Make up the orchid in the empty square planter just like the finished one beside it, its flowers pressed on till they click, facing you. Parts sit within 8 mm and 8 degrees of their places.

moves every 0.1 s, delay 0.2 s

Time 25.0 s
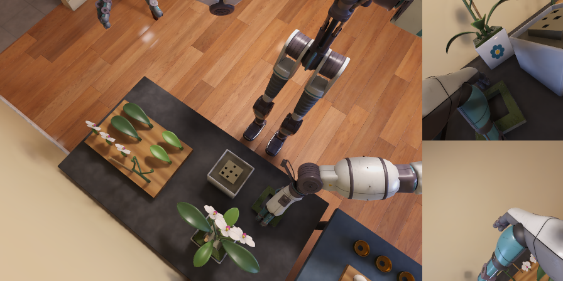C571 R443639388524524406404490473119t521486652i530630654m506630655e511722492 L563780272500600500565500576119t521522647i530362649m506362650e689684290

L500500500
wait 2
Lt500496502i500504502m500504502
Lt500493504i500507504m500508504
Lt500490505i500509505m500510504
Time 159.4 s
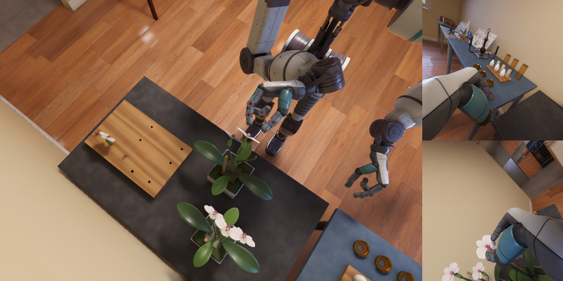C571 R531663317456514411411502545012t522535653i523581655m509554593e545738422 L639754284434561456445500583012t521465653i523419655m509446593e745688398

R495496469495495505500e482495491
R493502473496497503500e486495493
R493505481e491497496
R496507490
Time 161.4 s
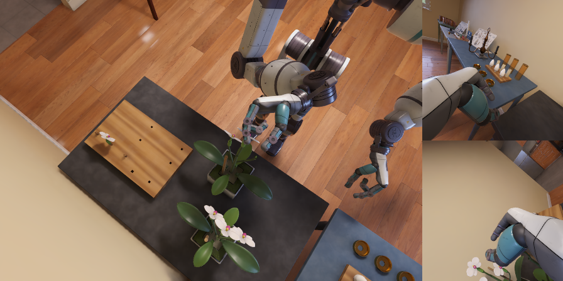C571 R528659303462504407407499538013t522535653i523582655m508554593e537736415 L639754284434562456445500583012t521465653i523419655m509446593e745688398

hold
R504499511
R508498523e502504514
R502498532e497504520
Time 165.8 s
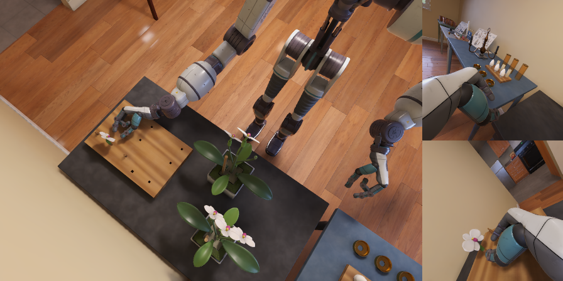C571 R394770351441527424421502561012t522535653i523581654m508554593e530738450 L639754284435562456445500583012t521465653i523419655m509446593e745688398

R498500497
hold
R500499500
hold
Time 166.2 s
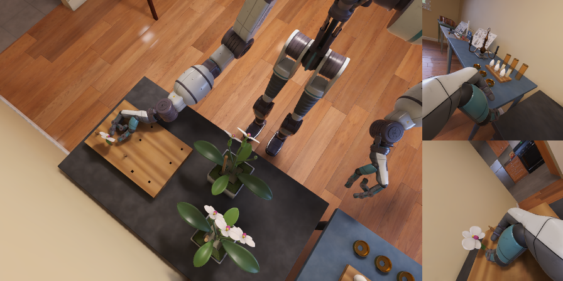C571 R392771348441528424421502562012t522535653i523581654m508554593e529738447 L639754284434562456445500583012t521465653i523419655m509446593e745688398

hold
R495499494
R490498489501499500500
R488498487
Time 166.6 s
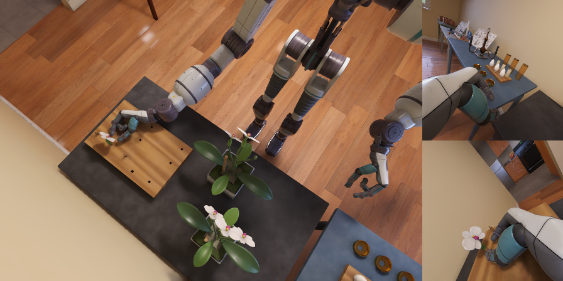C571 R392771348441528424421502562012t522535653i523581654m508554593e528738446 L639754284434562456445500583012t521465653i523419655m509446593e745688398

R489500488e487495489
R491500489
R492499492
R496501495
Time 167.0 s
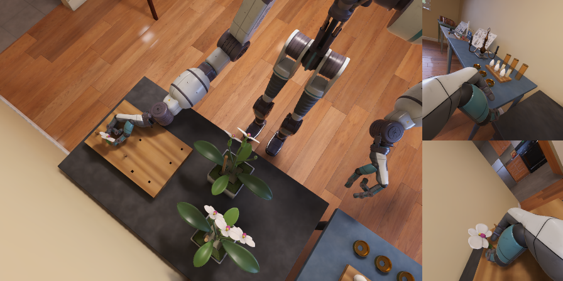C571 R387770342442528424421502561012t522535653i523581654m508554593e523736441 L639754284434561456445500583012t521465653i523419655m509446593e745688398

R499500498
hold
hold
Rt500501500
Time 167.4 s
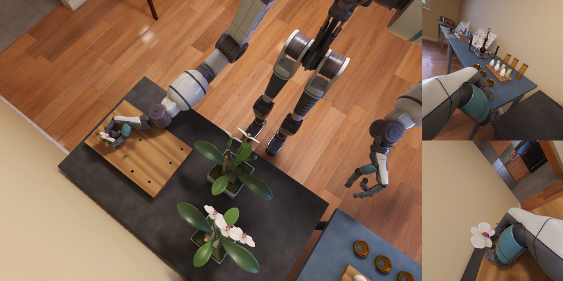C571 R386770341442528424421502561012t522535653i523581654m508554593e522735439 L639754284434562456445500583012t521465653i523419655m509446593e745688398

Rt499504500i500497500
hold
Rt500504500i501497500
Rt500504500i500496500
hold
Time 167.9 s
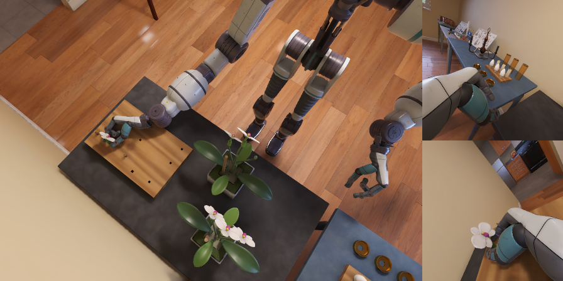C571 R386770341442528424421502561007t521539653i523578655m508554593e522735439 L639754284434562456445500583012t521465653i523419655m509446593e745688398

Rt500503500i500496500
Rt500503500i500496500
Rt500501500i500496500
Rt500498500i500496500
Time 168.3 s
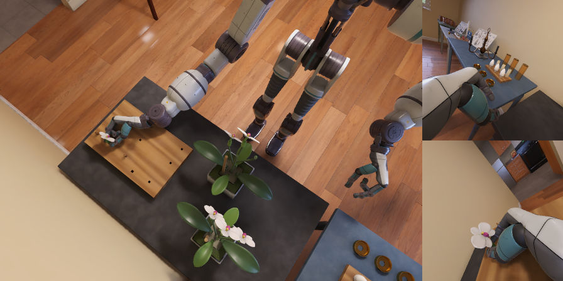C571 R386770341442528424421502561001t521542653i524574655m508554593e522735439 L639754284434562456445500583012t521465653i523419655m509446593e745688398

Rt500504499i500497499
Rt501511497i501492497m501500497
Rt502517495i502487495m501499496
Rt502516495i502486495m500500496
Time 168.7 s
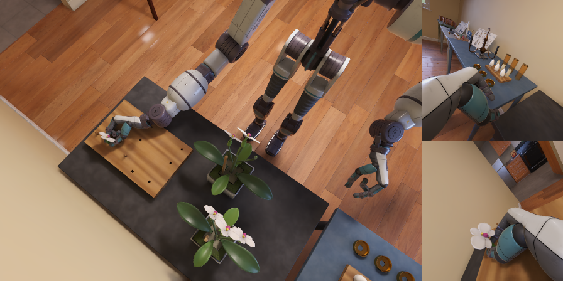C571 R386770341442528424421502561000t521543653i524572655m508555592e522735439 L639754284434562456445500583012t521465653i523419655m509446593e745688398

Rt502516495m500500496
Rm500500496
Rm500500496
Rm500500496
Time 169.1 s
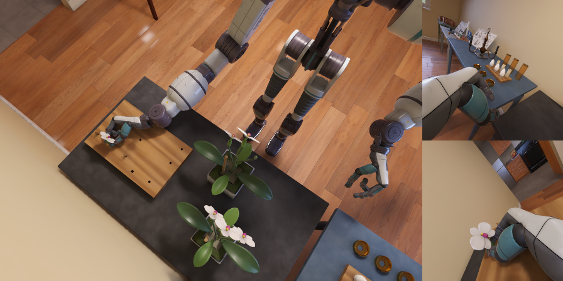C571 R386770341442528424421502561000t521544653i524571654m509554586e522735439 L639754284434562456445500583012t521465653i523419655m509446593e745688398

hold
R500499501m500500496
R500496501
R500492501
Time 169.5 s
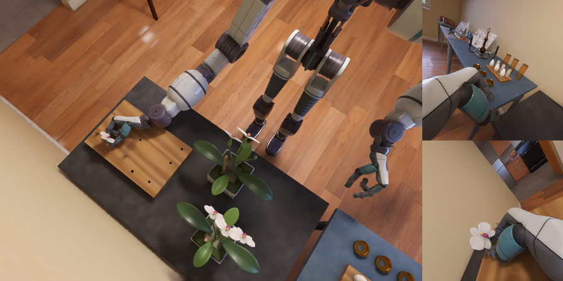C571 R386770341442528424421502561000t521544653i524571654m509554582e522735439 L639754284434562456445500583012t521465653i523419655m509446593e745688398

R500490501m500501498
R500491500
R500494500
hold
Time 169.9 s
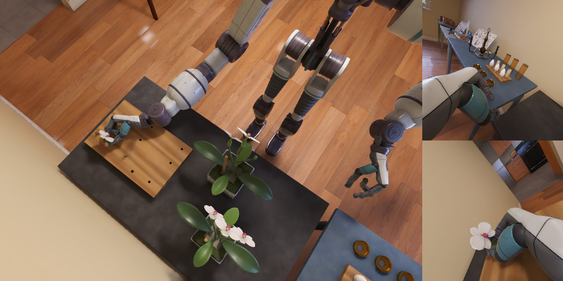C571 R386766341442528424421502561000t521544653i524571654m509555579e522735440 L639754284434562456445500583012t521465653i523419655m509446593e745688398

hold
hold
R501491500
R503481501
R510474503e502502516
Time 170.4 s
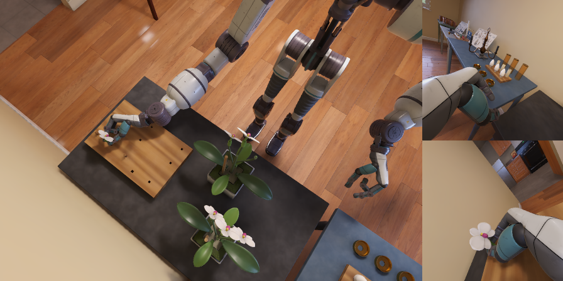C571 R386766341442529424421502561000t521544653i524571654m509556579e522736441 L639754284435562456445500583012t521465653i523419655m509446593e745688398

R519471505500499500500
R527467507
R532463508
R536463508500499500500e516503526
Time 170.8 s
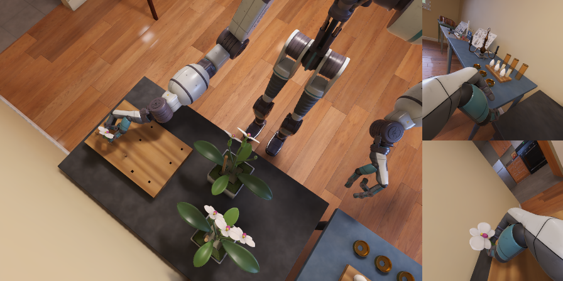C571 R392754343442529424421502561000t521544653i524571654m509556579e525737449 L639754284435562456445500583012t521465653i523419655m509446593e745688398

R536463508e514502526
R535462509499499500500e514501523
R536464509e515501520
R536462508499499501500e514501518
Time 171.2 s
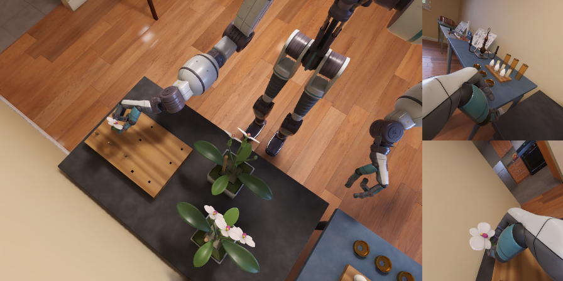C571 R407738346443529423420502560000t521544653i524571654m509556579e532738460 L639754284434562456445500583012t521465653i523419655m509446593e745688398

R536463508500498500500
R535463508
R535462508499499501500e513500512
R536463508499499501500e512500511
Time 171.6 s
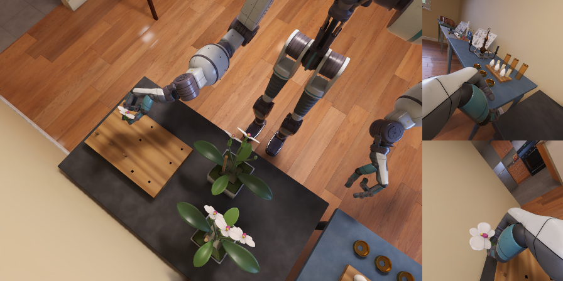C571 R423722350444529422419502559000t521544653i524571654m509556579e538738467 L639754284434562456445500583012t521465653i523419655m509446593e745688398

R537463507e512500508
R540467506500499500500e515502505
R542469504499499500500e518502502
R545475501e513501504
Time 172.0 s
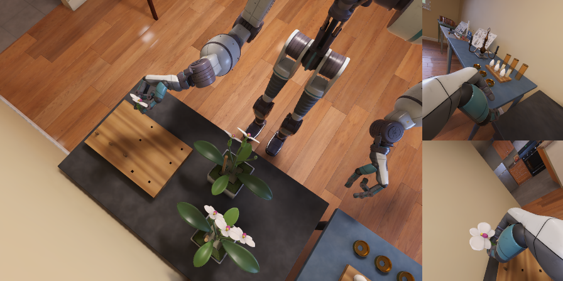C571 R439706353445528421419502558000t521544653i524571654m509556579e544739470 L639754284434561456445500583012t521465653i523419655m509446593e745688398

R546476498499499501500e503499507
R548484496500498500500e508500504
R549487494e506500502
R551490491e503500501
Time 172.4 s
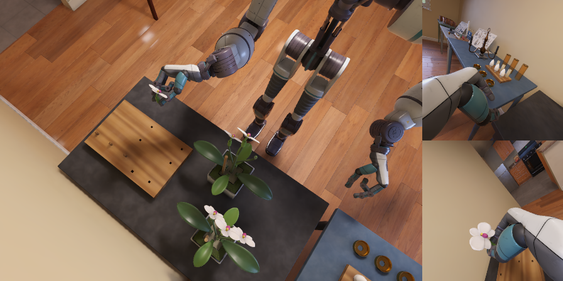C571 R459695353446528421418502557000t521544653i524571654m509556579e549739472 L639754284435562456445500583012t521465653i523419655m509446593e745688398

R551496489499499500500e509501498
R551499487e504501497
R551499486500498500500e503502494
R550499483e496502489
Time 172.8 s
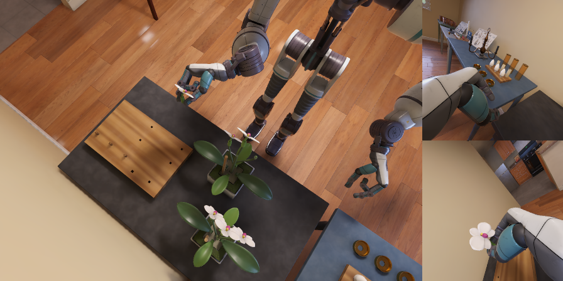C571 R482692350447528420417503556000t521544653i524571654m509556579e551739472 L639754284435562456445500583012t521465653i523419655m509446593e745688398

R550501480e489503482
R548499477499498500500e491503476
R546502474e509505472
R544500469e522506466
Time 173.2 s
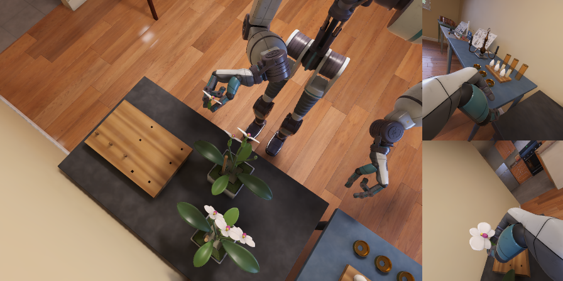C571 R504692343448528419416503555000t521544653i524571654m509556579e550740464 L639754284435562456445500583012t521465653i523419655m509446593e745688398

R542499465e526505463
R538500462500498500500e524502461
R535500459e522501461
R532499458499498500500e507499456
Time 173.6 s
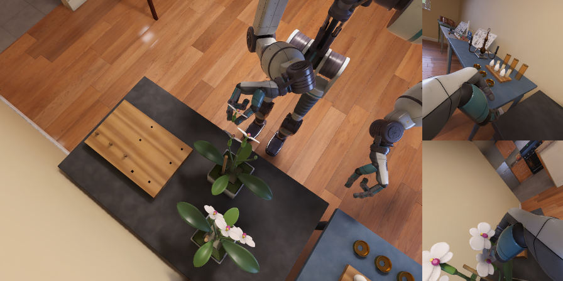C571 R522692330449527418416503554000t521544653i524571654m509556579e560742449 L639754284435562456445500583012t521465653i523419655m509446593e745688398

R530499459e495497455
R522501463e490495460
R514501468e482494464
R500502479e479496478
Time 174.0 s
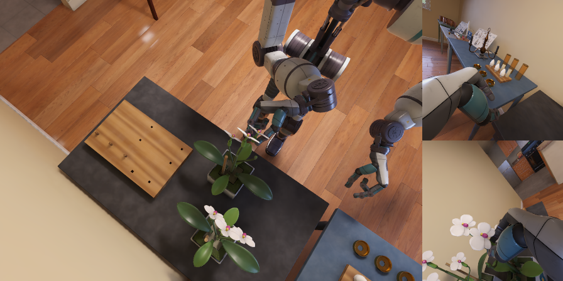C571 R536692312450526417415503552000t521544653i524571654m509556579e561741430 L639754284435562456445500583012t521465653i523419655m509446593e745688398

R488502489e485498492
R489501497e492500500
Rt503515495
hold
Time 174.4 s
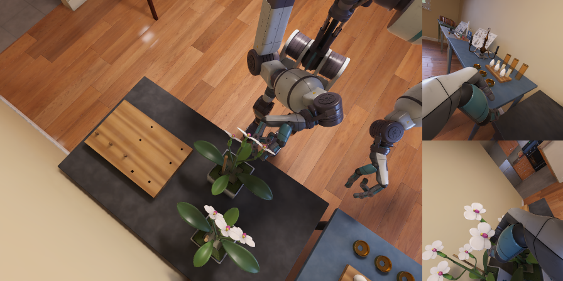C571 R535693304450526417415503552000t521544653i524571654m509556579e555740424 L639754284434562456445500583012t521465653i523419655m509446593e745688398

R500499500
hold
R500502500499500500500
R502504501497500500500
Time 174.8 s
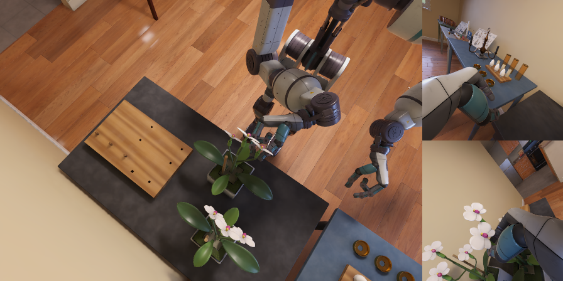C571 R535693304451527417415504552000t522544653i524571654m509556579e555740424 L639754284434562456445500583012t521465653i523419655m509446593e745688398

R502505502
R501505501
R500505500499500500500
R500506499
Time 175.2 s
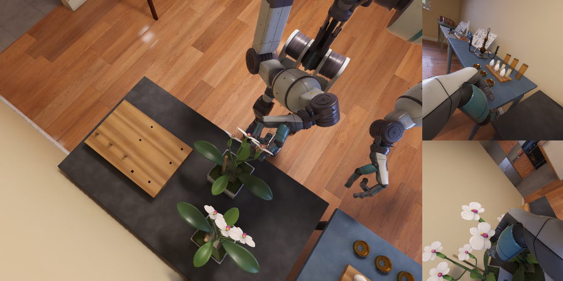C571 R535695305451524416415505552000t522544653i524571654m509556579e555740426 L639754284434562456445500583012t521465653i523419655m509446593e745688398

R500506500
R500505500
R500505500
R500505499
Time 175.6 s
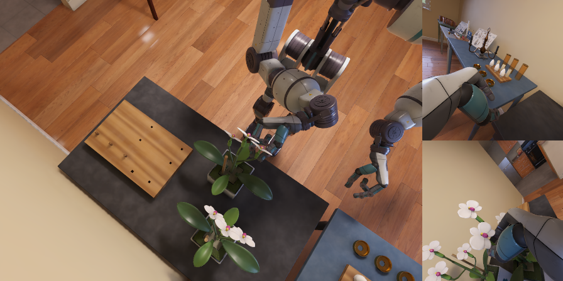C571 R535697305451524416415505552000t522544653i524571654m509556579e555740427 L639754284434562456445500583012t521465653i523419655m509446593e745688398

hold
R500501500
R500500500
hold
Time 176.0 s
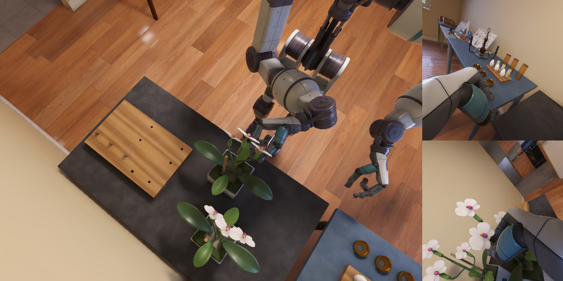C571 R535698304451524416415505552000t522544653i524571654m509556579e555740428 L639754284434562456445500583012t521465653i523419655m509446593e745688398

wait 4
Rt501509497i501492497
Rt500502500i500499500
Rt500499500i500501500
hold
Ri500501500
Rt500499500
Rt500496500i499504500
Rt500492500i499508500m500500502
Rt500494500i499507500m500499509
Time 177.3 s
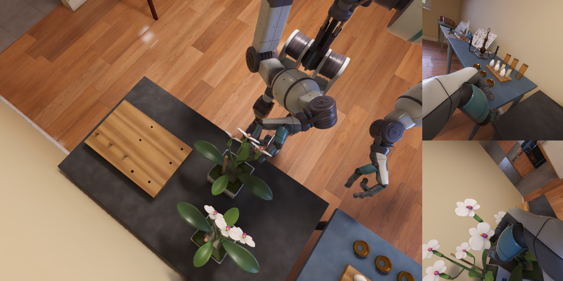C571 R535698304451524416415505552003t522541653i524574655m509556579e555740428 L639754284434562456445500583012t521465653i523419655m509446593e745688398

Rm500499506
Rm500497506
Rm500498505
hold
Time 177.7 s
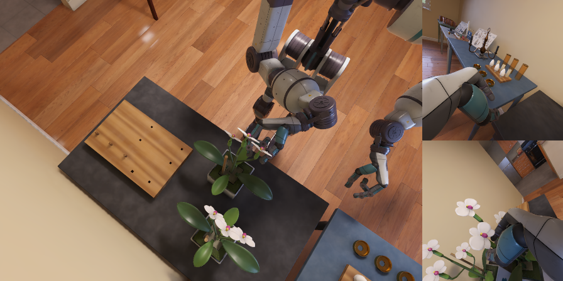C571 R535698304451524416415505552012t521535653i523581655m509554586e555740428 L639754284434562456445500583012t521465653i523419655m509446593e745688398

hold
Rm500501502
hold
R503500504m500501502
R509500512m500501502
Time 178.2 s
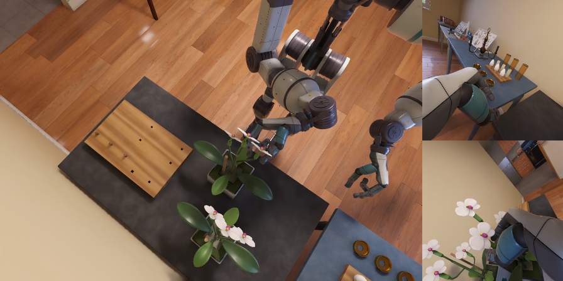C571 R535698304451524416415505552012t521535653i523581655m509553591e555740428 L639754284434562456445500583012t521465653i523419655m509446593e745688398

R515498520
R520493526499500502500e506502517
R519483522497500503500e502501511
R510468508496499505500e498499494
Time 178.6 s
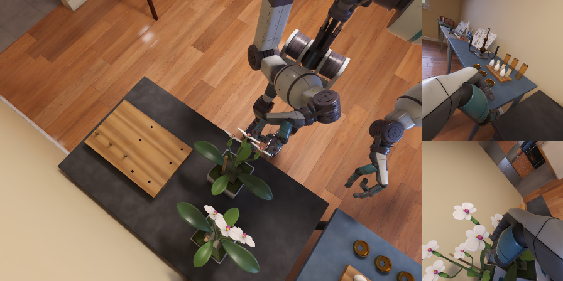C571 R541697312451523416414505551012t521535653i523581655m509554593e557741433 L639754284434562456445500583012t521465653i523419655m509446593e745688398

R501457494495499507500e494497478
R498455485494499507500e491496470
R497464478494498506500
R496481471494498506500
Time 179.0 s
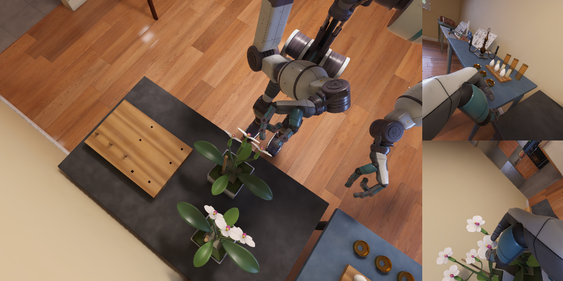C571 R544680312451513414413501550012t521535653i523581655m509554593e556740426 L639754284435562456445500583012t521465653i523419655m509446593e745688398

R494496469496499505500
R492503474497500503500e491496485
R493505482e492497490
R496506492
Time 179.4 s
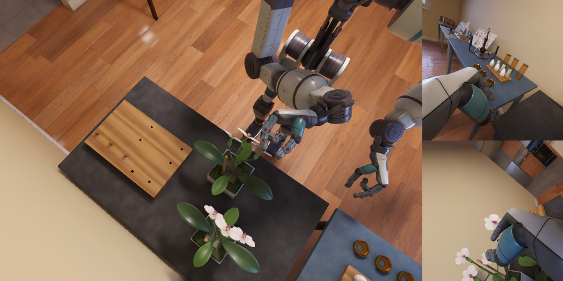C571 R541676299451504413413498549012t521535653i523581655m509554593e552738417 L639754284435562456445500583012t521465653i523419655m509446593e745688398

R499506498
R500507501
R500507501
R500507500
